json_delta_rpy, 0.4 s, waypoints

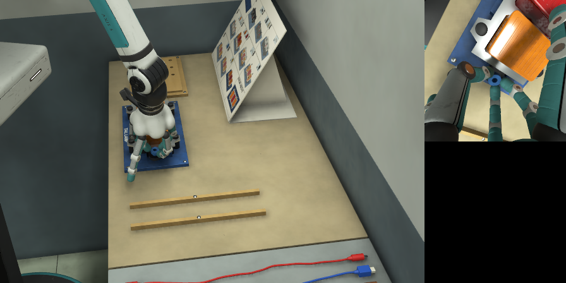R 436 160 50, -10 25 -96, 99 7 -9, 18, tips 0 -17 146, 102 -33 138, 9 13 147, -11 15 146, -102 -33 138. Base. Camera 881 -985 901, -21 80 -57, 97 23 -3

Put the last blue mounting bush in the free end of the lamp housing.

{"arm": {"position": {"x": 0.8, "y": -0.5, "z": -3.0}, "rotation": {"roll": 0.0, "pitch": -0.1, "yaw": 0.0}, "grip": 0.02, "thumb": {"thumb_x": 0.0, "thumb_y": 2.5, "thumb_z": -1.1}, "index": {"index_x": 0.6, "index_y": -0.3, "index_z": -0.3}, "middle": {"middle_x": -1.6, "middle_y": -2.5, "middle_z": -1.2}, "ring": {"ring_x": 1.0, "ring_y": -1.6, "ring_z": -0.7}, "little": {"little_x": -0.8, "little_y": -0.5, "little_z": -0.2}}, "base": {"forward": -0.1, "left": 0.0, "turn_left": 0.0}}
